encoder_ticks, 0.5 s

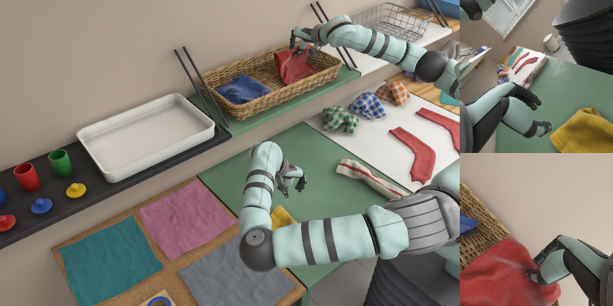R joints 96 31 -51 63 56 -79 73, 734 -55 433, 45 2 -89, 89 3 45, 0, tips 11 27 104, 14 40 105, 4 39 106. L joints 51 63 -44 105 125 -81 -28, 447 184 162, 0 0 -100, 4 100 0, 34, tips 13 -16 104, 18 -63 106, 4 -63 106. Torso joints 236. Base. Camera -146 796 1028, 64 -42 -65, -58 -81 -4
3144,2396,1469,2763,2688,1152,2876,0,11,27,104,14,40,105,4,39,106,2629,2765,1552,3242,3469,1131,1734,34,13,-16,104,18,-63,106,4,-63,106,236,0,0,2048

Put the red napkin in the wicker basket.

3135,2387,1461,2743,2654,1195,2871,0,14,44,98,16,30,101,4,33,103,2629,2765,1552,3242,3470,1131,1734,34,13,-16,105,18,-63,106,4,-63,106,236,0,0,2048
